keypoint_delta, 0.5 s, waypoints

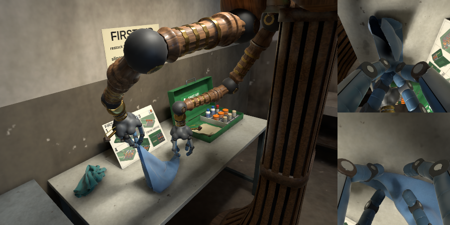R 47 767 1180, 4 100 0, -67 3 -74, 54, tips 0 -37 179, 37 0 179, 0 37 179, -37 0 179. L -187 569 967, 22 93 31, -97 23 0, 0, tips 0 9 180, 11 2 181, 0 -10 179, -10 -1 178. Base. Camera 1678, -2 40 92, 100 5 0

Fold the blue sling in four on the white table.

R479530471515499491489501505t500500500i500500500m500500500r500500500 L500499500t500475483i462498472m499533475r532501477 B500499500
